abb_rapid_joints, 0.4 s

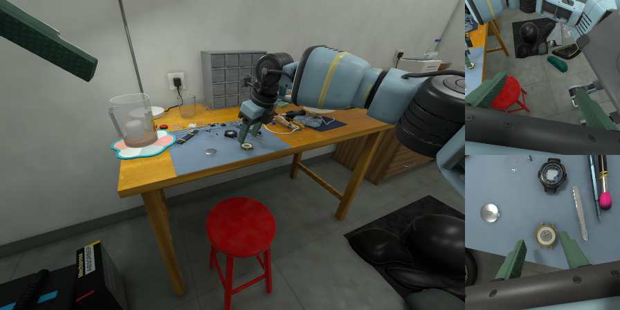R joints -29 144 77 62 -76 75 1, 750 -296 791, 31 13 -94, 40 -92 0, 54. L joints 134 26 -38 103 -60 89 -26, 437 32 1016, -16 -78 -60, -91 36 -23, 110. Torso joints 139. Camera 286 -36 1045, 78 -35 -52, -41 -91 0
T_ROB_R: MoveAbsJ [-28.6,144.0,76.7,61.6,-76.3,75.3,0.9], vmax, fine, tool0;
T_ROB_R: g_MoveTo 54.0;
T_ROB_L: MoveAbsJ [134.3,25.8,-37.8,102.7,-60.0,88.7,-26.4], vmax, fine, tool0;
T_ROB_L: g_MoveTo 110.0;
Set_torso [139.0];

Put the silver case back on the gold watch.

T_ROB_R: MoveAbsJ [-28.9,143.5,77.0,65.8,-77.2,69.4,3.4], vmax, fine, tool0;
T_ROB_R: g_MoveTo 51.0;
